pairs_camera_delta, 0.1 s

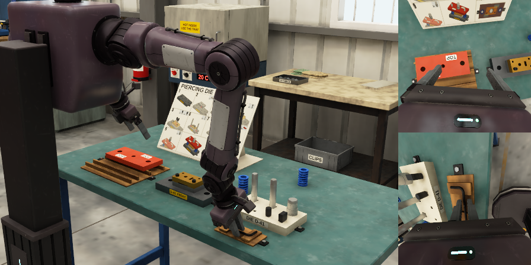R 111 276 1411, 29 75 59, -60 63 -50, 13. L -220 -5 1807, 41 73 55, 58 26 -78, 110. Base. Camera 724, 0 -95 -31

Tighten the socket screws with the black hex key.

R: position x=+0 y=+0 z=+0 rotation rx=+0.0 ry=+0.0 rz=-0.1 grip=-13 | L: position x=+0 y=+0 z=+0 | base forward=+0 left=+0 turn_left=+0.0
